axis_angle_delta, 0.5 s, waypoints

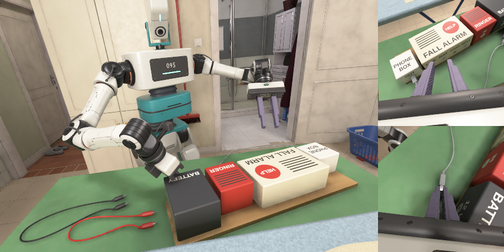R 488 -217 16, -4 47 -88, 100 9 0, 7. L 590 111 155, 49 -49 -72, -71 -71 0, 32. Base. Camera 909 -471 410, -76 54 -36, 61 79 -9

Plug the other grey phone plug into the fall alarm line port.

right position: 0.1 0.4 2.9; rotation: 0.30 -0.86 0.40 3.7; gripper: 0.0
left position: -0.8 -1.2 1.1; rotation: -0.45 0.86 -0.26 9.3
base: 0.0 0.0 0.0
